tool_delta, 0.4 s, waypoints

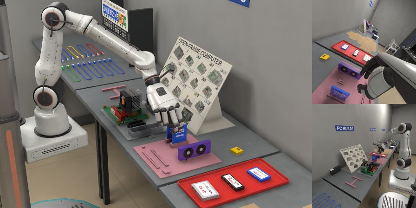R 70 948 1811, 17 98 1, 41 -6 -91, 30, tips 21 41 177, 33 92 178, 9 92 178, -14 57 94, -30 56 85. Base. Camera 1888, 0 42 91, 100 0 0

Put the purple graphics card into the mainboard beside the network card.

R506570515502510497499t500499500i500500500m500501500r500500500l500500500 B500500500
